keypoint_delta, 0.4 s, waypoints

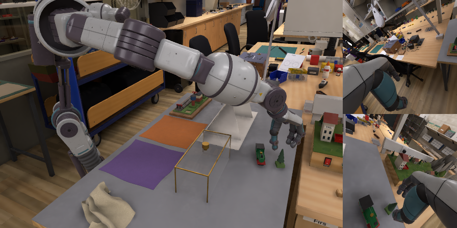R 407 549 848, 0 100 0, 95 0 31, 50, tips 21 23 153, 33 93 155, 9 93 155. L -207 378 1847, 0 100 0, -90 0 -44, 35, tips 21 -20 153, 21 -96 155, 9 -54 93. Base. Camera 1506, -1 44 90, 100 3 0

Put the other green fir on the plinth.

R502531502505500500495500495t500505500i500498500m500498500 L501500500499500500499501500t500500500i500500500m500500499 B500500500
